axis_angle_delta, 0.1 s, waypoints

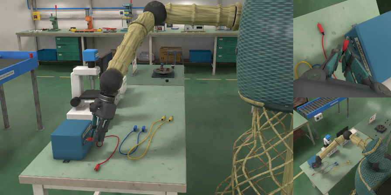R 722 321 82, 24 18 -95, 83 -54 11, 11. Base. Camera 264 1351 598, 23 -92 -31, -97 -24 -1

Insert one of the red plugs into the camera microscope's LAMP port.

position: -0.2 -3.3 0.0; rotation: 0.58 -0.27 -0.77 7.4; gripper: 0.0
base: 0.0 0.0 0.0
